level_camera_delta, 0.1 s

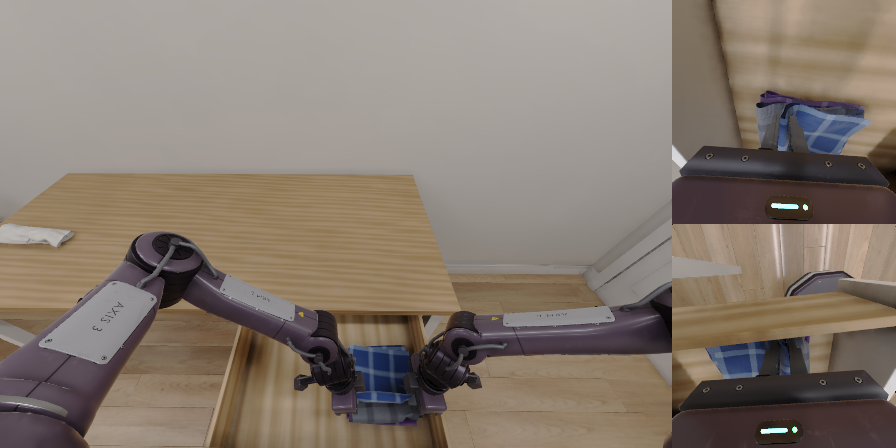R 190 748 138, -12 99 -8, 0 -8 -100, 13. L 42 748 139, 26 96 -8, 0 8 100, 12. Base. Head 0 45. Camera 1482, 0 71 70, 100 0 0

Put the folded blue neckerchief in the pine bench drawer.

R500512482498500500494 L500512482498500500494 B500500500 E500500
